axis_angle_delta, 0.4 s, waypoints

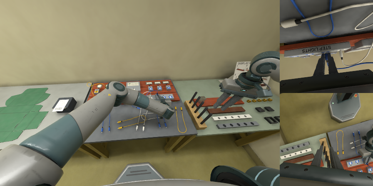R 393 -467 263, 0 0 -100, 42 91 0, 26. L 669 -205 73, 91 0 -41, 0 100 0, 11. Base. Camera 131 -9 687, 69 -5 -73, -8 -100 0

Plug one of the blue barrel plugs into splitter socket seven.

right position: 0.1 0.0 0.0; rotation: 0.16 0.99 0.02 0.1
left position: 0.0 0.0 -0.4; rotation: 0.08 1.00 -0.05 1.9; gripper: 0.0
base: 0.0 -0.1 0.0
